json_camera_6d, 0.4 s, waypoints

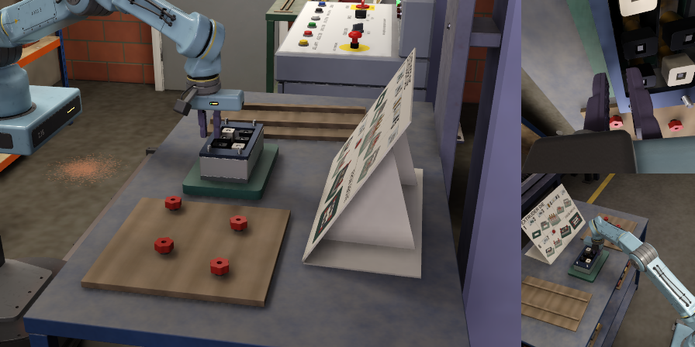R -110 -86 1391, 3 90 44, 98 6 -17, 17. Base. Camera 615, 0 -90 -43
{"arm": {"position": [-0.110, -0.086, 1.391], "rotation": [0.174, -0.440, 0.881, 0.984, 0.055, -0.167], "gripper": 0.017}, "base": [0.000, 0.000, 0.000]}

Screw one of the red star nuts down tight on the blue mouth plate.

{"arm": {"position": [-0.111, -0.145, 1.363], "rotation": [0.175, -0.440, 0.881, 0.984, 0.055, -0.168], "gripper": 0.017}, "base": [0.000, 0.000, 0.000]}
